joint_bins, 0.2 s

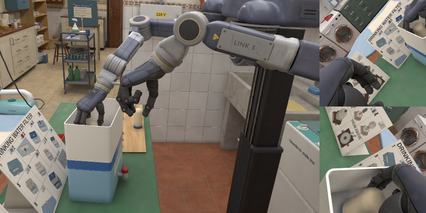R joints 16 84 -110 80 62 -38 41, 542 41 282, 0 -1 -100, 77 64 0, 43, tips 15 18 124, 24 77 126, 7 77 125, -10 40 64, -21 39 58. L joints 98 93 -77 118 99 -63 1, 391 325 470, 0 -1 -100, -94 35 0, 20, tips 15 -30 124, 24 -65 126, 6 -65 126, -10 -40 66, -21 -39 59. Torso joints 818. Base. Camera 418 972 740, -11 -92 -37, -99 10 6

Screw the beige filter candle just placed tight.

117 120 136 134 84 83 211 73 128 130 127 128 125 127 127 125 126 128 128 127 128 129 128 128 128 128 128 128 128 128 53 128 128 128 128 128 128 128 128 128 128 128 128 128 128 128 128 128 128 128
